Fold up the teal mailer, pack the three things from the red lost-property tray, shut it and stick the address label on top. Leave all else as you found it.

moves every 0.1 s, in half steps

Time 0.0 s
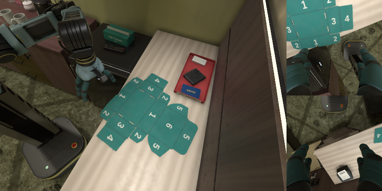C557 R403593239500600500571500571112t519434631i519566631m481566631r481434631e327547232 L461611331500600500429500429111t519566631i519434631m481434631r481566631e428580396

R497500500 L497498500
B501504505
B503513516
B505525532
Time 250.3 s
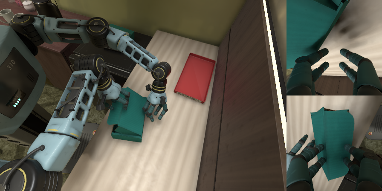C557 R482630322528596496405528514044t519470631i519530631m481530631r481471631e449582250 L521652319494587450588528538025t519521631i519479631m481480631r481520631e459590384

R521524495 L497498500
R517526497i500499500
R512530497
R506532499t500500501i500498500
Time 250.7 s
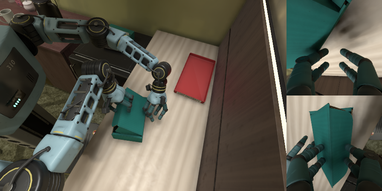C557 R485634322528596496405528514045t519470631i519531631m481531631r481470631e449584250 L521652319493587450588528538025t519521631i519479631m481480631r481520631e459590384

R498534499i500497500
R492532501t500502500i500495499m500495500r500504500
R487532501t500505499i500489498m500489498r500508499e500508497
R487528501501500513500t500504499m500490498r500506499
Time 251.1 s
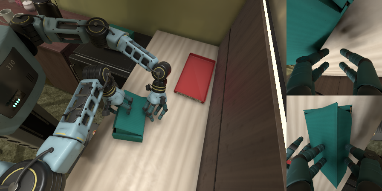C557 R484640322529596496405529514042t519472631i519531631m481531631r481473630e449586250 L521652319493587450588528538023t519521631i519481631m481480631r481520631e459590384

R487522501504500525500t500501500i500494499m500494499r500502500 Li500497500
R490520500505500538500i500497499m500497499r500501500
R493520500506500543500t500499501i500499500m500499500r500500501
R494520501506500543500t500499500 L496500499500500500500
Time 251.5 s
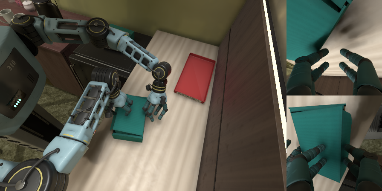C557 R482643322514599498402515514040t519473631i519529631m481529631r481474630e449589251 L521652319493587450588528537025t519521631i519480631m481480631r481520631e459590384

R496518499507500539500t500501500i500498500m500498500r500501500 Li500498501
R496512499506500526500t500499500i500499500m500499500r500499500
R496506499502500514500t500498500i500502500m500502500r500497500
Rr500496500
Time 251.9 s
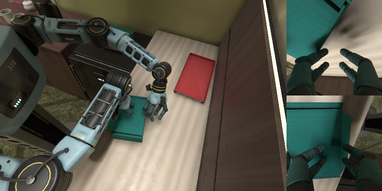C557 R482646322494600501401494514040t519472631i519527631m481528631r481473631e449592253 L521652319493587450588529537025t519521631i519479631m481480631r481520631e459590384

Rt500498500
Rt500498501r500497501
R497502500r500497501
Rr500496501
hold
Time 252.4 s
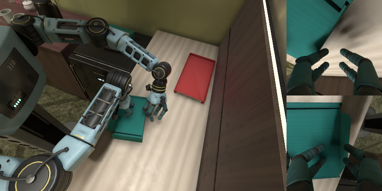C557 R482646322493600501401493514043t519470631i519529631m481529630r481471631e450592254 L521652319493587450588529537024t519521631i519480631m481480631r481520631e459590384

Li500497501
R497500500
R496482499
R493460500
R493440500499500494500r500499500
R490432500499500487500r500502499
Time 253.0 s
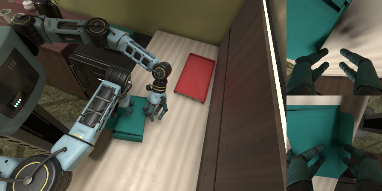C557 R481642322493600501401493514044t519469632i519529631m481530630r481468631e450590253 L521652319493587450588529537025t519521631i519479631m481480631r481520631e459590384

R490432500497500476500r500502500e497456488
R491438499495500469500t500501500 Li500498500
R493448500494498467500r500501500
R496460499496498468500
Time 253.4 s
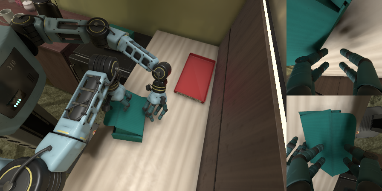C557 R481631322508600499401508514044t519469632i519529631m481530630r481470631e449582251 L521652319493587450588529537026t519521631i519479631m481480631r481520631e459590384

R496474499496500478500
R497488500498500489500 L497498500
hold
R498498499
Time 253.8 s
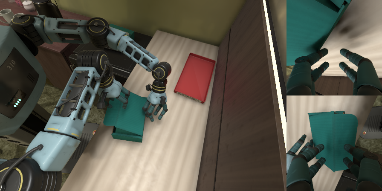C557 R481627322520598497403520514043t519470632i519529631m481530630r481470631e448580250 L521652319493587450588529537026t519521631i519478631m481480631r481520631e459590384

Li500499500
R496500499t500495499i500506500m500506500r500494500
R484510501499500492500t500493499i500508500m500508500r500493500
R475522504498500486500
R480530503497500483500t500497500 Li500501500
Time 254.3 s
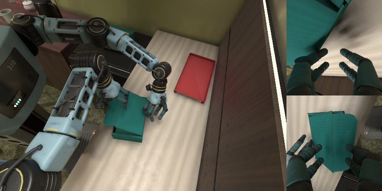C557 R480627322523597497404523513054t519465631i519534631m481535631r481466631e448580250 L521652319493587450588529537026t519521631i519478631m481480631r481520631e459590384

R492534501499500484500r500498500
R504534498499500487500
R510534497498500489500 Li500501500
R514532498499500492500
